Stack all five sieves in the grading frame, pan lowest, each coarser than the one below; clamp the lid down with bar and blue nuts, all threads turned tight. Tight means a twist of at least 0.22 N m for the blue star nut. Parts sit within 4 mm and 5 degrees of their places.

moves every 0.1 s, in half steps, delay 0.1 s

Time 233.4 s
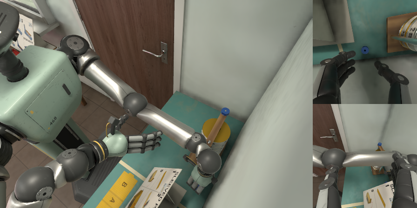C555 R477640324561545565576488437126t500425645i523574647m500574647r477574647e397643224 L534716300502600499572499569046t500532645i523469646m500469647r477469647e467660362

R498542503e500544500 L497540505e504534500
R498542503e500546500 L496542503e503536499
R499540502e502544501 L496540503e503536499
R499540502e502544501 L496538503e503536499
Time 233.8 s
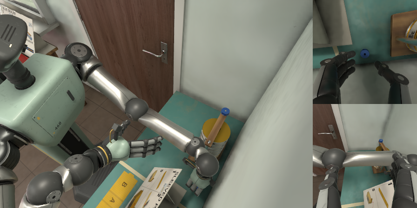C555 R477649324561545565576488437126t500425645i523574647m500574647r477574647e397652224 L534725301502600499572499569046t500532645i523469646m500469647r477469647e467670362

R498538503e503544502 L498536503e503536499
R498530503e506540501 L498530503e503536499
R498522503e503528502 L497522505e503524499
R498514503e502518501 L497512505e503510499
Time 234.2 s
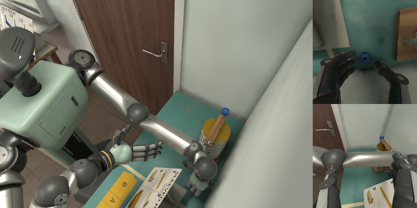C555 R477658324561545565576488437126t500425645i523574647m500574647r477574647e397661224 L534733300502600499572499569046t500532645i523469646m500469647r477469647e467679362

L496504503
R498502503
hold
hold
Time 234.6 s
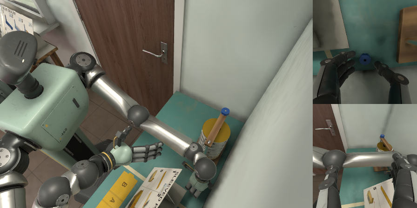C555 R477659324561545565576488437126t500425645i523574647m500574647r477574647e397663224 L533735300502600499572499569046t500532645i523469646m500469647r477469647e467681362

hold
L500510500
L505522496500502500500
L503526499
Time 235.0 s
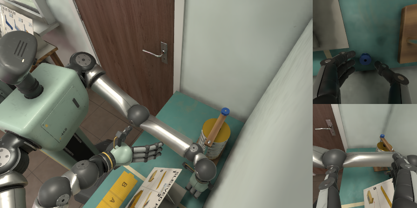C555 R477659324561545565576488437126t500425645i523574647m500574647r477574647e397663224 L534737300502600499573499569046t500532645i523469646m500469647r477469647e467680362

L499522502t500498500i500502500m500502500r500502500
L495520504t500495500i500505500m500505500r500506500
L497516505
L497510505t500495500i500505500m500505500r500506500
